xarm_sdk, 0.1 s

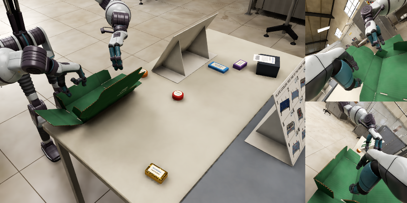R 623 -85 937, 7 13 -99, -6 99 12, 40, tips 21 17 153, 22 100 155, 9 54 92. L 661 136 966, 41 -27 -87, -56 69 -47, 32, tips 21 -31 153, 30 -83 154, 6 -85 154. Base. Camera 1503 -543 1618, -52 57 -63, 74 67 0
right.set_servo_cartesian([622.6, -85.3, 936.8, 173.0, 4.4, -177.3])
right.set_gripper_position(286)
right.move_thumb(21.4, 16.6, 153.3)
right.move_index(21.6, 99.8, 154.8)
right.move_middle(8.5, 54.4, 92.3)
left.set_servo_cartesian([660.8, 136.2, 966.3, -151.6, 7.7, -136.9])
left.set_gripper_position(229)
left.move_thumb(21.5, -31.3, 152.7)
left.move_index(29.9, -82.7, 154.3)
left.move_middle(5.9, -84.8, 154.4)
base.move(0.0, 0.0, 0.0)

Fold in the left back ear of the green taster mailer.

right.set_servo_cartesian([621.5, -43.0, 899.6, 178.0, 5.9, -177.1])
right.set_gripper_position(315)
right.move_thumb(21.5, 13.9, 153.3)
right.move_index(21.7, 102.3, 154.8)
right.move_middle(8.5, 54.4, 92.0)
left.set_servo_cartesian([691.4, 162.9, 982.6, -148.7, -4.0, -128.0])
left.set_gripper_position(249)
left.move_thumb(21.7, -30.0, 153.4)
left.move_index(29.9, -85.7, 154.9)
left.move_middle(5.8, -84.8, 154.2)
base.move(0.1, 0.1, 0.0)
